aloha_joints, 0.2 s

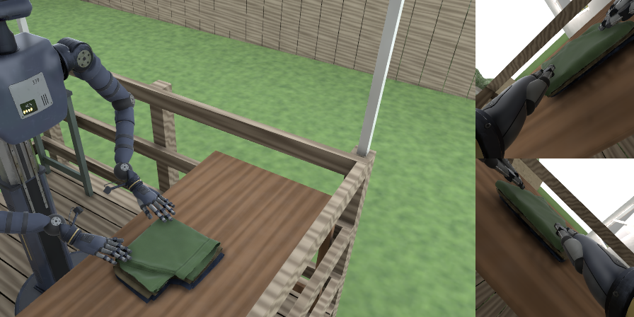R joints -3 24 -52 90 -49 -30 76, 408 -65 20, 35 11 -93, 88 30 36, 22, tips 56 104 74, 27 138 103, 4 145 111, -17 144 97, -40 122 85. L joints -1 38 -56 95 -50 -40 95, 408 172 26, 36 -4 -93, -93 12 -36, 24, tips 56 -104 74, 27 -138 103, 4 -147 110, -17 -145 97, -40 -124 84. Torso joints 879. Base. Camera 1322 -720 1224, -42 69 -59, 85 53 2
[-0.021, 0.658, -0.985, 1.651, -0.881, -0.695, 1.652, 0.25, 0.056, -0.104, 0.074, 0.027, -0.138, 0.103, 0.004, -0.147, 0.110, -0.017, -0.145, 0.097, -0.040, -0.124, 0.084, -0.047, 0.423, -0.908, 1.567, -0.859, -0.527, 1.335, 0.23, 0.056, 0.104, 0.074, 0.027, 0.138, 0.103, 0.004, 0.145, 0.111, -0.017, 0.144, 0.097, -0.040, 0.122, 0.085, 0.879, 0.000, 0.000, 0.000]

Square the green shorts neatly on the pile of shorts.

[0.019, 0.658, -0.982, 1.645, -0.822, -0.679, 1.611, 0.29, 0.056, -0.104, 0.074, 0.027, -0.143, 0.097, 0.004, -0.151, 0.104, -0.017, -0.144, 0.098, -0.040, -0.125, 0.084, -0.026, 0.436, -0.931, 1.573, -0.824, -0.510, 1.307, 0.30, 0.056, 0.104, 0.074, 0.027, 0.143, 0.098, 0.004, 0.153, 0.103, -0.017, 0.144, 0.097, -0.039, 0.122, 0.086, 0.880, 0.000, 0.000, 0.000]
